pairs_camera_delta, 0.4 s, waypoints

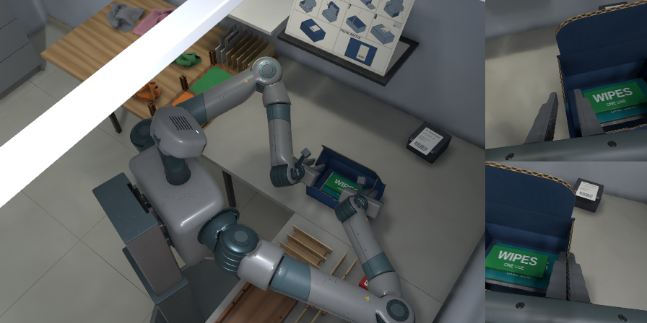R 448 109 1682, 50 -15 86, 83 39 -41, 2. L 269 12 1767, 54 -13 83, 75 51 -41, 30. Base. Camera 1598, -8 -58 -81

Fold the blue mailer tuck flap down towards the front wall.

R: position x=+0 y=+1 z=+0 rotation rx=-0.1 ry=+0.0 rz=+0.0 grip=-2 | L: position x=-49 y=-22 z=-45 rotation rx=-4.9 ry=-3.2 rz=+10.0 grip=+20 | base forward=+0 left=+0 turn_left=+0.0
